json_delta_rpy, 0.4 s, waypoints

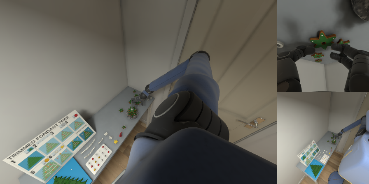R 549 -705 36, 48 -25 -84, 62 78 12, 43, tips 0 -33 159, 15 32 160, -15 32 160. Base. Head -55 43. Camera 100 -79 900, 42 -60 -68, -82 -57 0

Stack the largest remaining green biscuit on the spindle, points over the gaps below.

{"arm": {"position": {"x": 1.3, "y": 2.4, "z": -17.5}, "rotation": {"roll": 0.1, "pitch": 0.1, "yaw": 1.0}, "grip": 0.37, "thumb": {"thumb_x": 0.0, "thumb_y": -6.0, "thumb_z": 6.0}, "index": {"index_x": 0.0, "index_y": 6.7, "index_z": 7.0}, "middle": {"middle_x": 0.0, "middle_y": 6.8, "middle_z": 7.0}}}
